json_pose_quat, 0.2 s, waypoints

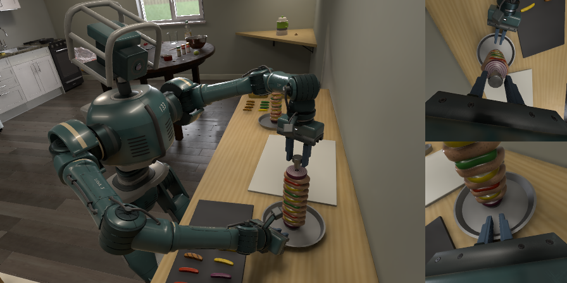R 536 96 21, 11 79 -60, 99 -14 0, 14. L 542 162 266, 0 0 -100, -99 15 0, 38. Base. Camera 780 -455 704, -58 65 -50, 78 62 -9
{"right": {"position": [0.536, 0.096, 0.021], "rotation": [0.295, -0.674, -0.587, -0.338], "gripper": 0.014}, "left": {"position": [0.542, 0.162, 0.266], "rotation": [0.001, -0.652, 0.758, 0.000], "gripper": 0.038}, "base": [0.000, 0.000, 0.000]}

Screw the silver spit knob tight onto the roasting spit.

{"right": {"position": [0.534, 0.095, 0.011], "rotation": [0.292, -0.677, -0.589, -0.330]}, "left": {"position": [0.543, 0.162, 0.265], "rotation": [0.001, -0.809, 0.587, 0.000]}}
